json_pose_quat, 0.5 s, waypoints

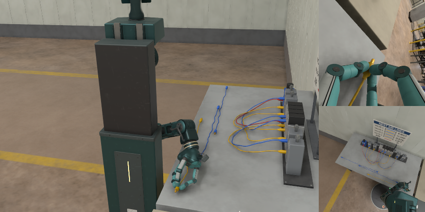R -216 -220 34, -80 24 -56, -2 91 42, 6, tips 0 -15 151, 3 2 146, -13 8 151. Base. Camera -1319 -496 874, 87 27 -40, 28 -96 -4
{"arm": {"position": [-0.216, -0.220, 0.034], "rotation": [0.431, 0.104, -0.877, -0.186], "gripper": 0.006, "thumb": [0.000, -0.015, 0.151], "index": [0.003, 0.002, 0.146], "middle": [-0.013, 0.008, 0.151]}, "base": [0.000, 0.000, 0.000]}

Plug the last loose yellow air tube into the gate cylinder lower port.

{"arm": {"position": [-0.186, -0.266, 0.090], "rotation": [0.466, 0.251, -0.840, -0.120], "gripper": 0.000, "thumb": [0.000, -0.008, 0.147], "index": [0.002, 0.001, 0.145], "middle": [-0.004, 0.001, 0.146]}}
